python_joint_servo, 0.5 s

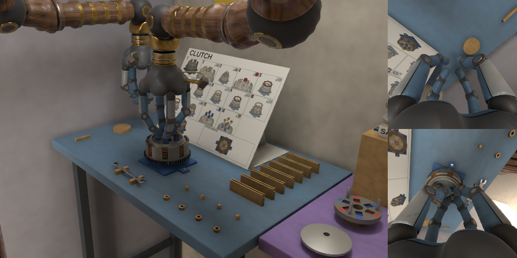R joints -25 58 -75 61 56 -86 -74, 499 365 931, 0 0 -100, -92 38 0, 13, tips 0 -16 179, 16 0 179, 0 16 179, -16 0 179. L joints 78 55 -82 79 53 -90 -5, 614 643 933, 0 0 -100, -100 6 0, 26, tips 0 23 179, 23 0 179, 0 -23 179, -23 0 179. Torso joints 516. Base. Camera -71 -396 1307, 62 70 -36, 75 -66 1
right.servo_j([-0.434, 1.017, -1.317, 1.071, 0.969, -1.504, -1.294])
right.gripper.move(0.013)
right.move_thumb(0.000, -0.016, 0.179)
right.move_index(0.016, 0.000, 0.179)
right.move_middle(0.000, 0.016, 0.179)
right.move_ring(-0.016, 0.000, 0.179)
left.servo_j([1.360, 0.956, -1.424, 1.385, 0.933, -1.578, -0.081])
left.gripper.move(0.026)
left.move_thumb(0.000, 0.023, 0.179)
left.move_index(0.023, 0.000, 0.179)
left.move_middle(0.000, -0.023, 0.179)
left.move_ring(-0.023, 0.000, 0.179)
torso.move(0.516)
base.move(0.000, 0.000, 0.000)

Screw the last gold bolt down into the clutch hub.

right.servo_j([-0.421, 1.107, -1.479, 1.060, 1.128, -1.424, -2.225])
left.servo_j([1.361, 0.956, -1.423, 1.387, 0.934, -1.579, -0.081])
left.gripper.move(0.027)
left.move_thumb(0.000, 0.022, 0.179)
